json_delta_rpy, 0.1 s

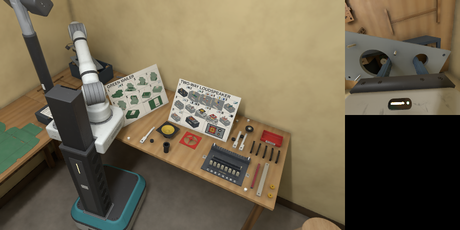R 588 454 970, 0 0 -100, 32 95 0, 59. Base. Camera -832 -686 2012, 71 19 -68, 31 -95 5

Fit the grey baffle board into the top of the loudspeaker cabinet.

{"arm": {"position": {"x": 1.8, "y": -1.1, "z": -0.7}, "rotation": {"roll": 0.0, "pitch": 0.1, "yaw": 4.2}, "grip": 0.45}}
